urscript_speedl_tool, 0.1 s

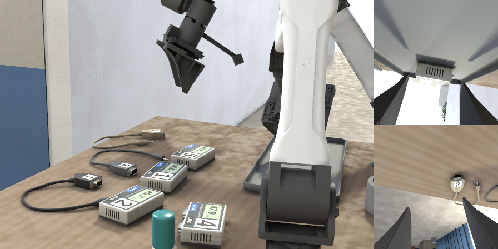R -3 214 1185, -44 89 -9, 22 1 -98, 75. L 236 287 995, 34 66 67, -89 0 45, 75. Camera 1127, 1 25 97, 100 -3 0

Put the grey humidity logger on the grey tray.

speedl(in_tool([0.000, 0.000, 0.000, 0.00, 0.00, 0.00]), a=5) # right
rq_move(1) # right
speedl(in_tool([-0.067, 0.009, -0.188, -0.02, 0.01, 0.02]), a=5) # left
rq_move(0) # left
